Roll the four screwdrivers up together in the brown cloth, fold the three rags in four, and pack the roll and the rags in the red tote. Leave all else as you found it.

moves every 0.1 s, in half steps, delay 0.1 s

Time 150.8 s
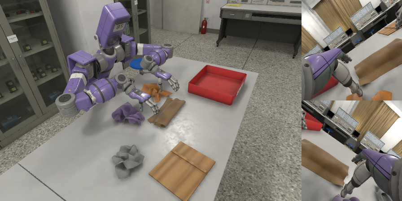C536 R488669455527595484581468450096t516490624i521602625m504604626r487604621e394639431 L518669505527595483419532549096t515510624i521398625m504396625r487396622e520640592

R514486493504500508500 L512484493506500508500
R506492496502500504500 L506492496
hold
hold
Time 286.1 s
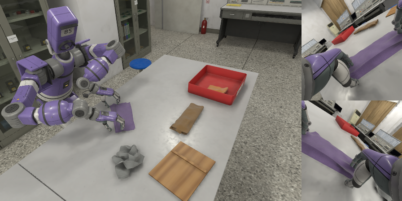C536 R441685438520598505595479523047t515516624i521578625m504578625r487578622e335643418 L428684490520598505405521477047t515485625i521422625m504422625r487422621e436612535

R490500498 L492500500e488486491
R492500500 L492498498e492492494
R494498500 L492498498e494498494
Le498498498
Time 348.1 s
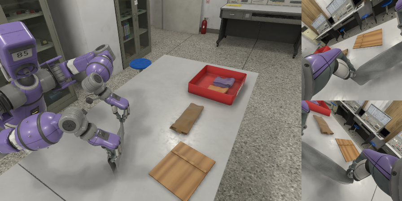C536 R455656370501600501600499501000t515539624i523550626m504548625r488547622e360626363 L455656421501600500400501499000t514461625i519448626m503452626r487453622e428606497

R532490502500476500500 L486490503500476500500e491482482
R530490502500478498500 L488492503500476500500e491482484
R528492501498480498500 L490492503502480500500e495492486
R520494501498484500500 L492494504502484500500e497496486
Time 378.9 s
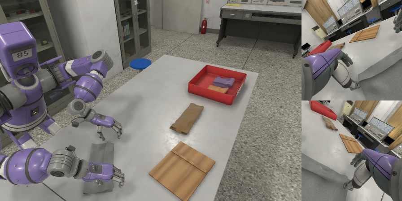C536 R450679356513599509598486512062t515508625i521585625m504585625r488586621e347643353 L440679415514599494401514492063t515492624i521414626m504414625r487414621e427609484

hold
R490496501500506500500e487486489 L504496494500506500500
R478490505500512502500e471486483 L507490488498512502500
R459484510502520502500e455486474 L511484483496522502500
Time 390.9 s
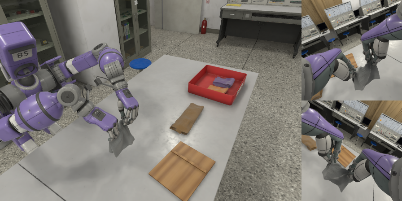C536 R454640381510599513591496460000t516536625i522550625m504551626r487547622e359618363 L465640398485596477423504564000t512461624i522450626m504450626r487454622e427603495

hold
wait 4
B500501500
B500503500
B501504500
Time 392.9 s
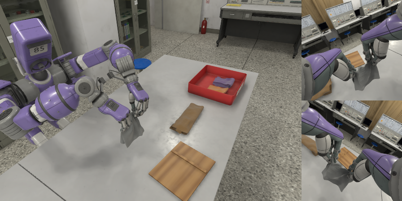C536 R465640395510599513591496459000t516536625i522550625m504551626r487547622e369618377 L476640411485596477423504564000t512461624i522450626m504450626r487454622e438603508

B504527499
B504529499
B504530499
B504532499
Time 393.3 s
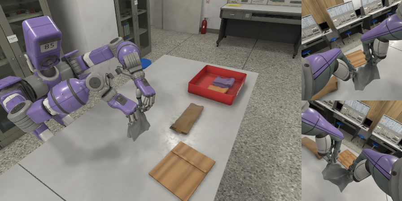C536 R472640404510599513591496459000t516536625i522550625m504551626r487547622e376618385 L483640420485596477423504564000t512461624i522450626m504450626r487454622e445603517

B504534498
B504535498
B505536498
B505537499
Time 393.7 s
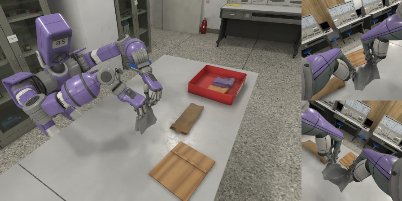C536 R481640415510599513591496458000t516536625i522550625m504551626r487547622e386618399 L492640432485596477424504565000t512461624i522450626m504450626r487454622e456603530

B505538499
B505538499
R498500500 B505539498
B505540498
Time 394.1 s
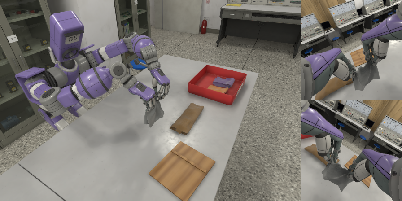C536 R491640427510599513591496458000t516536625i522550625m504551626r487547622e396618411 L502640444485596477424504565000t512461624i522450626m504450626r487454622e466603542

B505541498
B505542499
B505542498
B505542498
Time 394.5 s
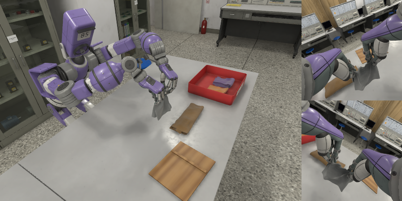C536 R500640439510599513591496458000t516536625i522550625m504551626r487547622e403618421 L511640455485596477424504565000t512461624i522450626m504450626r487454622e475603552

B506543498
B506543499
B506543499
B505543498
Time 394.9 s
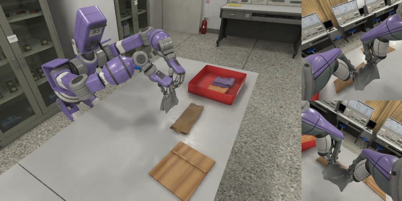C536 R513640453510599513590496457000t516536625i522550625m504551626r487547622e417618438 L524640470485596477425504566000t512461624i522450626m504450626r487454622e489603568

B505543498
B505543498
B506542498
B506542498
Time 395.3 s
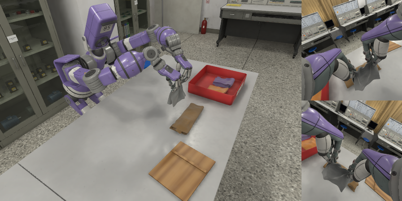C536 R522640465510599513590496457000t516536625i522550625m504551626r487547622e425618448 L533640481484596477425504566000t512461624i522450626m504450626r487454622e497603578

B506542498
B505542499
B505541499
B505540499
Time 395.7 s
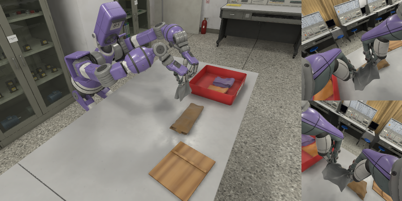C536 R535640479510599513590496456000t516536625i522550625m504551626r487547622e439618465 L546640496484596477425504566000t512461624i522450626m504450626r487454622e512603594

B505538498
B505538498
B505538498
B505537499
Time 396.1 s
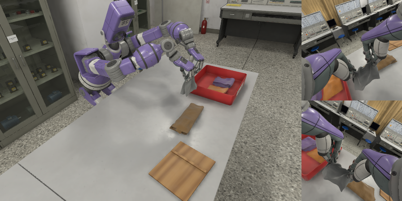C536 R543640489510599513590496456000t516536625i522550625m504551626r487547622e446618473 L554640505484596477426504567000t512461624i522450626m504450626r487454622e519603603

B504536499
B504534499
B504533498
B504532498
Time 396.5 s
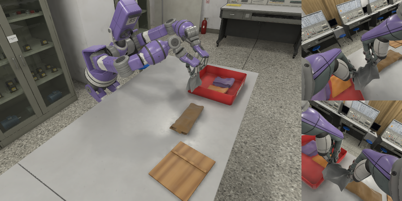C536 R552640500510599513590496456000t516536625i522550625m504551626r487547622e455618485 L564640516484596477426504567000t512461624i522450626m504450626r487454622e529603614

B504530499
B504529499
B504527499
B503526499
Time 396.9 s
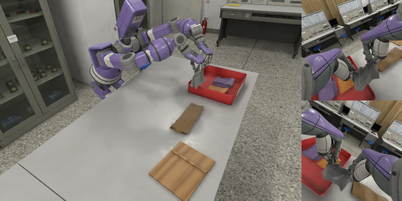C536 R560640509510599513589496455000t516536625i522550625m504551626r487547622e463618494 L572640525484596477426504567000t512461624i522450626m504450626r487454622e538603623

B503524499
B503522499
B503521499
B502519500
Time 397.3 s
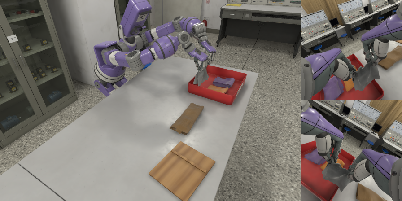C536 R566640516510599513589496455000t516536625i522550625m504551626r487547622e470618502 L578640532484596477426504568000t512461624i522450626m504450626r487454622e545603630

B502518499
B502516499
B502513499
B501511500
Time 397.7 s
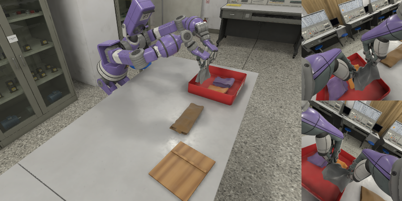C536 R571640522510599512589496455000t516536625i522550625m504551626r487547622e475618508 L583640538484596477427504568000t512461624i522450626m504450626r487454622e551603637

B501509500
B501508500
B501506500
B501504500
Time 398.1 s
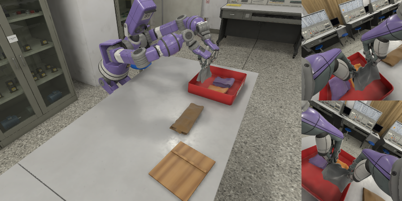C536 R573640524510599513589496455000t516536625i522550625m504551626r487547622e477618511 L585640540484596477427504568000t512461624i522450626m504450626r487454622e552603639

hold
hold
hold
R500500500 L500500500
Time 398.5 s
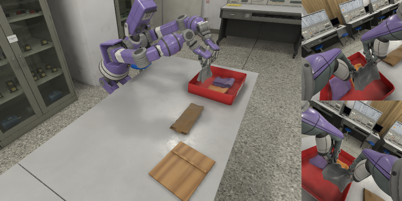C536 R574640524510599513589496455000t516536625i522550625m504551626r487547622e478618511 L585640540484596477427504568000t512461624i522450626m504450626r487454622e553603639

hold
hold
hold
hold
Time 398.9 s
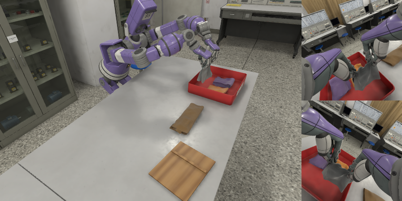C536 R574640524510599513589496455000t516536625i522550625m504551626r487547622e478618511 L585640540484596477427504568000t512461624i522450626m504450626r487454622e553604639

hold
hold
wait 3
R500502500 L500500502
R498508504 L498508506
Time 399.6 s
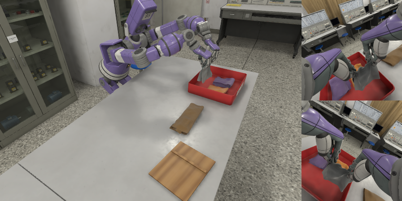C536 R574640524510599513589496455000t516536625i522550625m504551626r487547622e478618511 L585640540484596477427504568000t512461624i522450626m504450626r487454622e553604639

R494520510500500502500 L495520512502500502500
R491534518502498504500 L491536520
R489546521502498504500 L489546525504498502500
R489554521502498504500 L489552525504498504500
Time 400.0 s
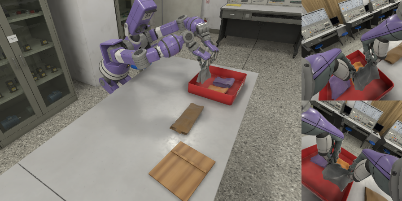C536 R573644526509599513589498455000t516536625i522550625m504551626r487547622e477620511 L584644542483596478426503568000t512461624i522450626m504450626r487454622e554605642

R489554519 L491554522
R493552512 L493554514e505512516
R496548504 L496550506
R504544494 L506542496
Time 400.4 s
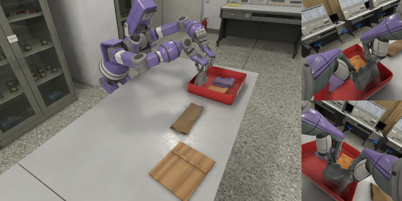C536 R571656530507599514590499456000t516536625i522550625m504551626r487547622e476627508 L582656547482596480426500567000t512461624i522450626m504450626r487454622e556608647

R517534489 L518532491
R527520481 L527520483
R531510478e513498513 L531510480498500498500
R533504476500500498500 L535504476
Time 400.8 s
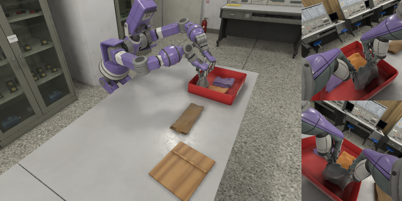C536 R575662528507599514590500456000t516536625i522550625m504551626r487547622e478629510 L586662544482596480426500567000t512461624i522450626m504450626r487454622e556612643

R533504476498500498500 L535504478
R535506476498500496500 L535506478498500498500
R533510476498500496500 L535510478
R533510476498500496500 L535510478496500496500
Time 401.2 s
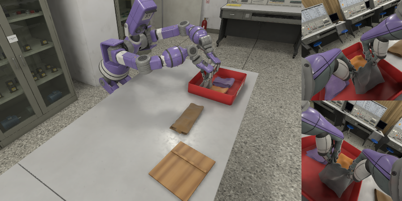C536 R581663524508599514590498456000t516536625i522550625m504551626r487547622e481630513 L592663540483596479426501567000t512461624i522450626m504450626r487454622e557615638

R533512476496500496500 L533512478496500496500e497516472
R533514478496500496500 L533514480496500496500e496512470
R531516478496500494500 L531518480496500496500e495520472
R529520477496500492500 L531520480494500494500e497524474
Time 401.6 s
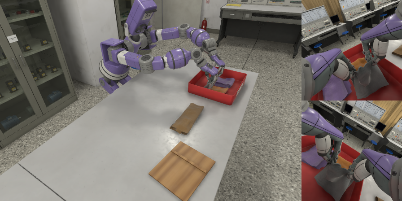C536 R588666519511599512590495456000t516536625i522550625m504551626r487547622e487631518 L599666535485596477426505567000t512461624i522450626m504450626r487454622e556620630

R529522477496500492500 L531522480494500494500
R527524479496502492500 L529522481494500494500
R527522481494502492500 L529522481494500494500
R525522481494500492500 L527522483492500492500
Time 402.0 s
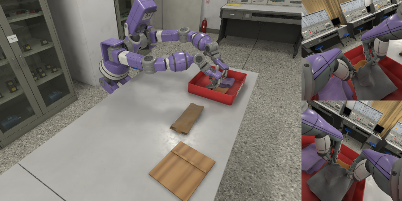C536 R594671514516598510589490456000t516536625i522550625m504551626r487547622e490634522 L605671531489596473426510567000t512461624i522450626m504450626r487454622e555625624

R525522481495500490500 L527522483492500492500
R523524483495500490500 L525524485492500492500
R523524483495500490500 L525524485492500492500
R521520485497500490500 L521520487492500492500
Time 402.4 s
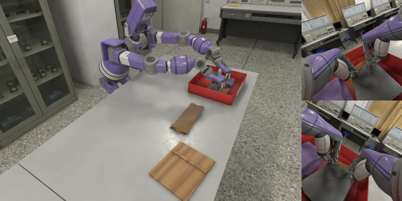C536 R599676511523597506588482456000t516536625i522550625m504551626r487547622e492638526 L610676527494595469427517566000t512461624i522450626m504450626r487454622e554631620

R517518487496500492500 L519518489492500492500
R515514489494500492500 L516514491494500492500
R512512491496500492500 L512512493494500494500
L508506496
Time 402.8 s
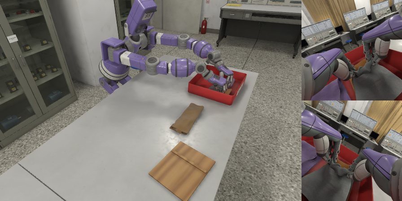C536 R603679509528596503587476457000t516536625i522550625m504551626r487547622e494640528 L614679525499593464429524566000t512461624i522450626m504450626r487454622e553635618

R502502496498500498500
R500500498
L500500500
Ri497483492 Li497517492m500509495r500499500
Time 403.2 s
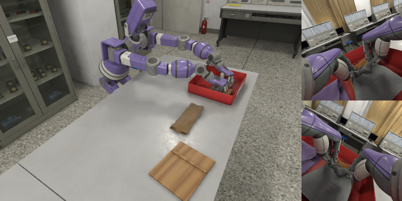C536 R604680508530595503587474457000t516536625i522550625m504551626r487547622e494640528 L615680524500593463429526565000t512461624i522450626m504450626r487454622e553636617

R500500498t501518493i498491496m500498497r499505501 L502502500498500498500t505484493i498509496m500502497r500494501
R502502496498500498500t499501498i499507500m500510500r499516501 L504502498t503502499i499491501m500490499r499483502
R506502496498500496500t499489500i500517501m500513500r500519500 L506502496496500498500t502515501i498485500m501484500r500482500
R506504494498500494500t499486500i499519500m500517500 L506502494496500496500t502518502i499483500m500486500r501487499
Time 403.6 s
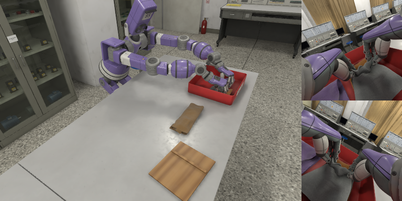C536 R604680508531595502586473457001t516537624i522552626m504554625r487553622e494640528 L615680524501593462429527565000t513460623i522446626m504447625r487447623e553636617

R510502497496500494500t499487501i500515499m500511500r501509499 L508502492494500494500t501515501i500486499m500488500r501493498
R512502493496500492500t500495500i500506499r500505500 L510504491494500494500t500506500i500494499m500494500r500494499
R514502493496500492500i500501500 L512504491494500494500t500501500
R512504491496500492500 L512504491494500494500
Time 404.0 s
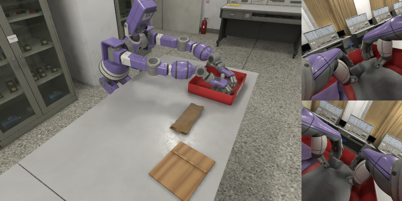C536 R606680506536593500585468458032t515524624i521571625m504570625r487569622e495642531 L617681523504591459430532564032t515477624i521430625m504430625r488431621e552639615

R512504493495500490500 L512502493492500492500
R510502493495500490500 L510502493492500492500
R508500494 L510498495494500494500
R508498494498500496500 L508498494496500496500
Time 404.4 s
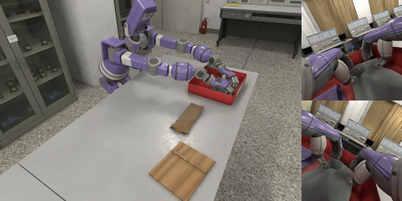C536 R609681504542591497583461459032t515524624i521570626m504570625r487570622e496643533 L620681521509589454432539562031t515476625i521430625m504430625r487430621e550641613

R506494496498500496500 L506496496
R504490498498500496500 L504492496498500498500
R500480500 L500480500
R496470504500500502500 L494468504500500502500
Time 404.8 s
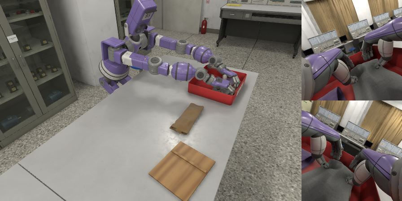C536 R610680503543590496582459460032t515524624i521570626m504570625r487570622e497642534 L621680520511588453433541562031t515477625i521430625m504430625r487430621e549642611

R488456509504500508500 L488456509506500506500
R479446515507500512500 L479448513510500508500
R469438520509500514500e478460459 L469440520511500513500e518432539
R461440526509500518500e476456461 L463440528515500517500
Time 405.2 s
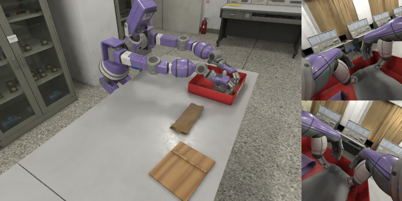C536 R607671505539592498583463459032t515524624i521570626m504570625r487570622e494638529 L619672522508589456431537563031t515477625i521430625m504430625r487430621e552635617

R454444530509500520500 L456444532515500517500
R454452532509500520500 L452450532515500515500
R456458530509500516500 L454456530513500515500
R461464528507498514500 L459464528511500513500
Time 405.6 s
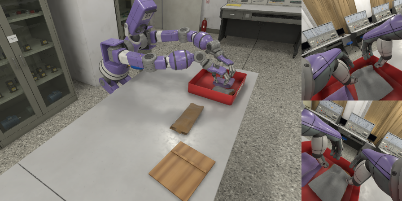C536 R598660511527596504587477457032t515524624i521570626m504570625r487570622e489630521 L610660528498594465428523565031t515477625i521430625m504430625r487430621e555621625

R471476519505500510500 L471478521508500508500
R481486515504500506500 L481486513504500506500
L490494505
R496498502
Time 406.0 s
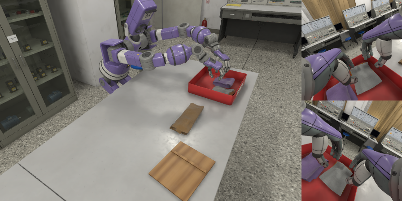C536 R592655516520598508588485456032t515524624i521570626m504570625r487570622e486627518 L603655533492595470426514566031t515477625i521430625m504430625r487430621e555616630

hold
R500500500
hold
B500498500
B500495500
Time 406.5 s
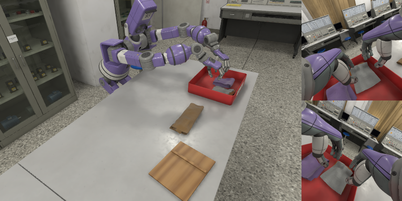C536 R591654516520598508589486456032t515524624i521570626m504570625r487570622e486627518 L602655533491595470426514566031t515477625i521430625m504430625r487430621e555616631

B500491501
B500487501
B500483501
B500479501
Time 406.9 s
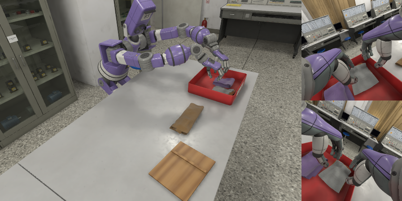C536 R589654513520598508589486456032t515524624i521570626m504570625r487570622e485627515 L600655530491595470426514566031t515477625i521430625m504430625r487430621e553616628

B500476502
B500473502
B500470503
B500467503
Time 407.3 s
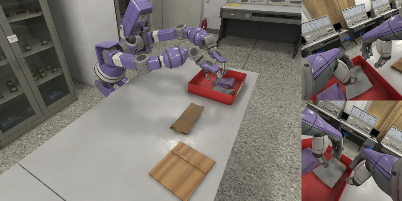C536 R583654504520598508589486457032t515524624i521570626m504570625r487570622e478627505 L594655521491595470426514566031t515477625i521430625m504430625r487430621e546616618

B501465502
B501463502
B500462503
B500461503
